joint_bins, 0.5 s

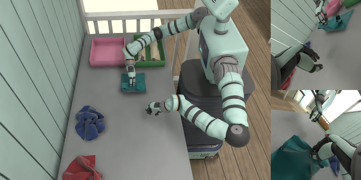R joints 61 26 -46 83 106 -71 -22, 498 50 93, 0 22 -97, 0 97 22, 2, tips 13 28 105, 18 43 106, 3 43 106. L joints 15 90 -26 138 59 -50 58, 389 271 103, 8 -4 -100, -90 42 -9, 18, tips 13 -24 104, 18 -54 105, 4 -55 105. Torso joints 237. Base. Camera 483 920 1067, 0 -65 -76, -100 2 -2

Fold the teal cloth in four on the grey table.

100 143 152 136 157 129 88 0 128 128 128 128 128 128 128 128 128 128 128 128 128 128 128 128 57 128 128 128 128 128 128 128 128 128 128 128 128 128
